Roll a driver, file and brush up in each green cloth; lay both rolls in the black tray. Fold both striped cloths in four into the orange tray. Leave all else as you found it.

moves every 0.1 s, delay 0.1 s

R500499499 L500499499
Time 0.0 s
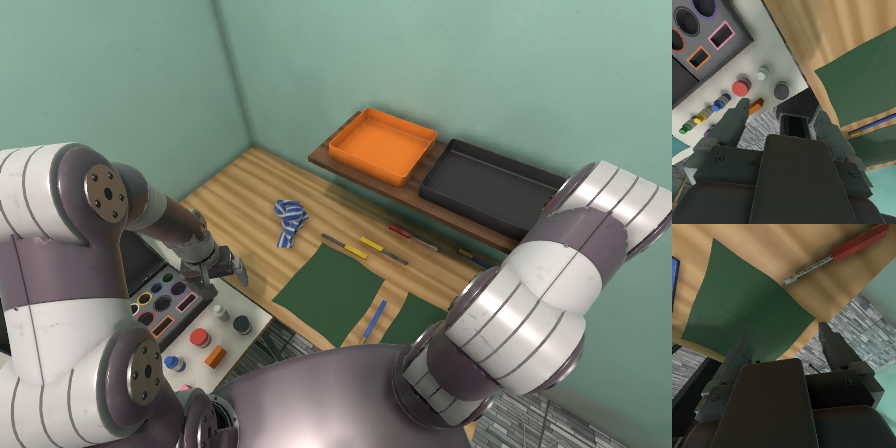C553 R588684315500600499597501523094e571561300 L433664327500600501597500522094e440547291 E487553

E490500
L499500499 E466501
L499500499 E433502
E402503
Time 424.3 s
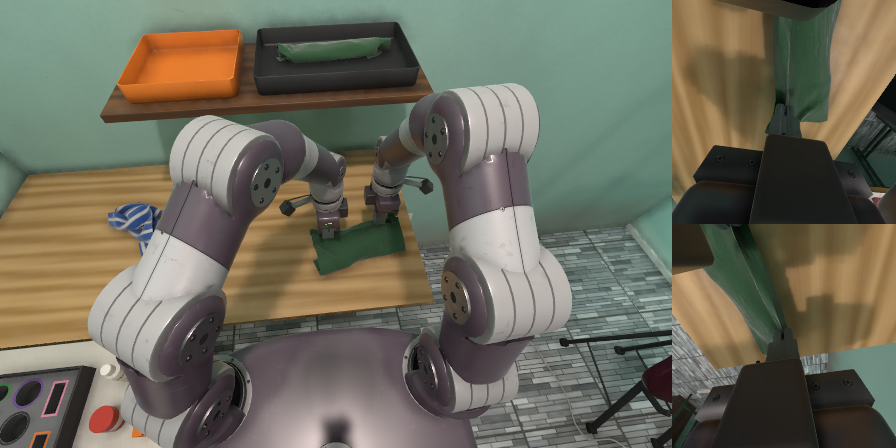C556 R528660360500600499489501599002e537552315 L496661351500600500511500401002e474557306 E494556

R498527507 L498525505
R499525503 L498523501
R500520498 L499517497
R500511497 L499508496
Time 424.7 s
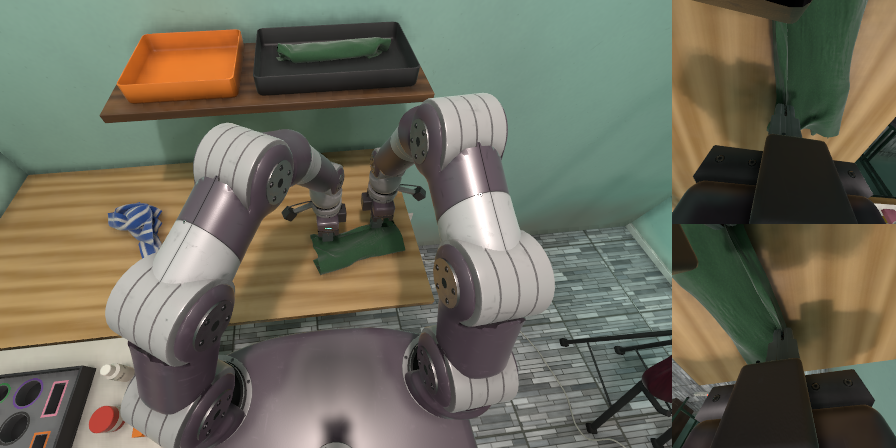C556 R528672362500600499489501599002e535559320 L495671352500600500511500401002e476562310 E494556

L499502497
hold
hold
R500500500 L499502499
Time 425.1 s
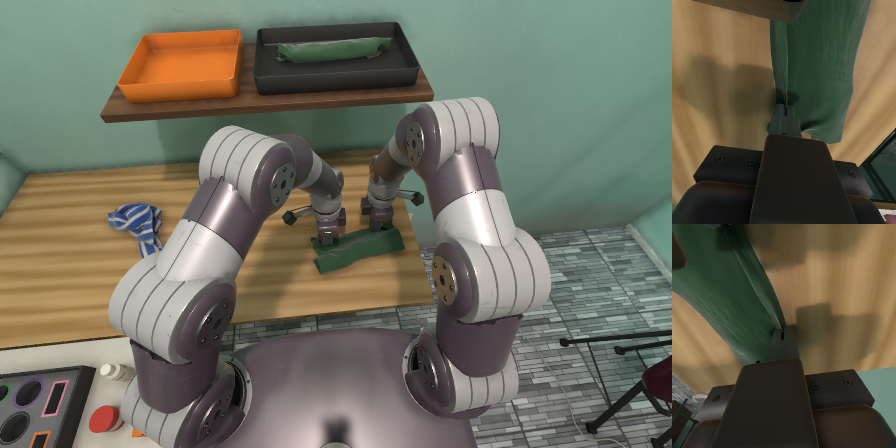C556 R528673362500600500489500599002e535560321 L495672352500600500511500401002e476563310 E494556

R499501501500500499510 L499503501500500500510
R499501502500500499508 L499502502500500500508
R499500503500500500518 L499501503500500500508
R499499504 L499500503
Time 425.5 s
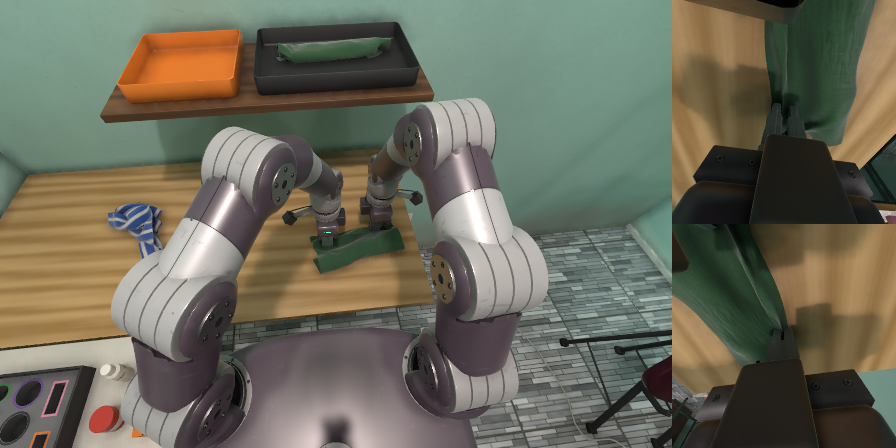C556 R528674363500600499489501599002e535561322 L495673353500600500511500401019e476564311 E494556

R499500504 L499500504
R498500505 L499500505
R498499506 L498499506
R498499506 L498499506
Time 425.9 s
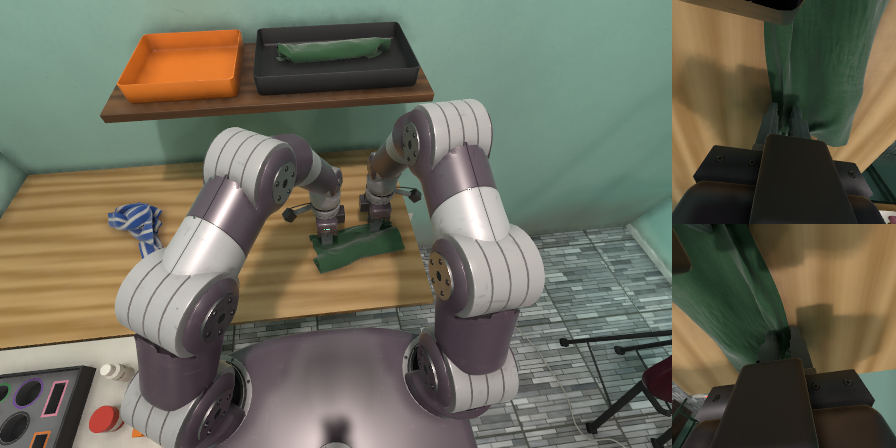C556 R527674366500600499489501599020e535562323 L494674356500600500511500401020e475565312 E494556

R498498506 L498498506500500500503
R498492504 L498492505
R499486502 L499486503
R499489501 L499489500
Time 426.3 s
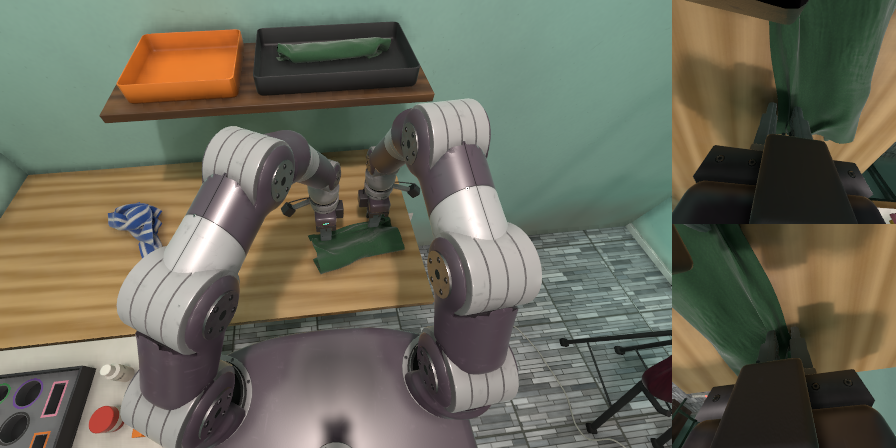C556 R526671368500600499489501599020e535561323 L494671358500600500511500401023e475564312 E494556

hold
hold
R500499499 L500500500
hold
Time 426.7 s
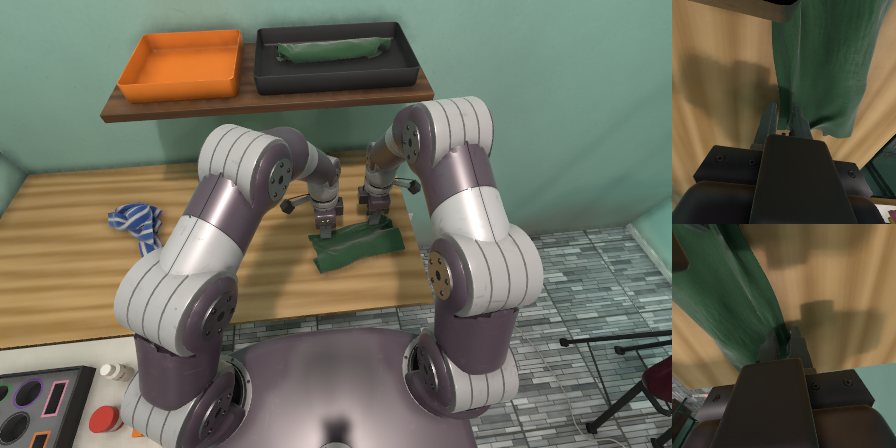C556 R526671368500600499489501599020e535561323 L494670358500600500511500401023e474564312 E494556

hold
hold
R504492496500500500511 L499492494500500500508
R509485492500500500520 L498486488500500500517
R511483490 L498483486
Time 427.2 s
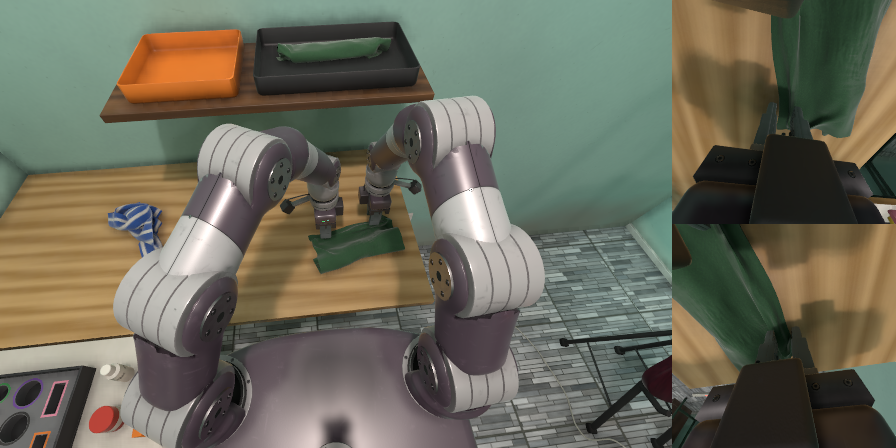C556 R528668367500600499489501599040e536558320 L494668356500600500511500401040e474561310 E494556

R511485490500500500510 L497484485500500500510
R515490487500498500500 L496490481500497500500
R519496483500495499510 L495497475500494500510
R521499481500494499500 L494499471500493500500
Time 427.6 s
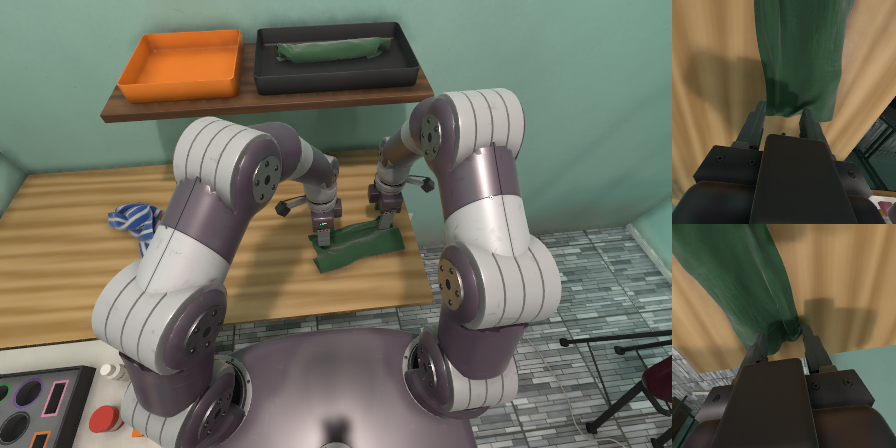C556 R534663362500600500487500599060e540553315 L492663349500600500514500401060e472555304 E494556

R522500481500494500510 L494499470500493500510
R522500480500494500500 L494499471500492500500
R520499482500495499500 L495499473500493500500
R512499489500497499500 L497499483499496500500
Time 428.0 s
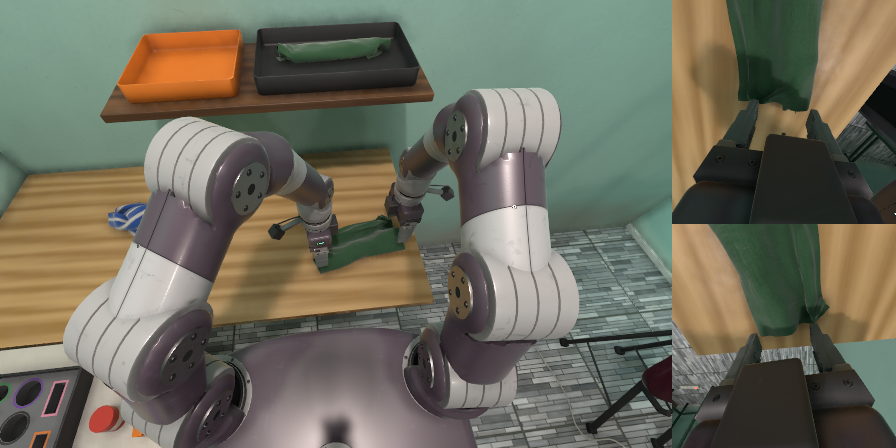C556 R544663354500600500478500597070e545550311 L490663337500600501526501403070e470550297 E494556

hold
L499500499
hold
R498501498500499500500 L500501499500500500493
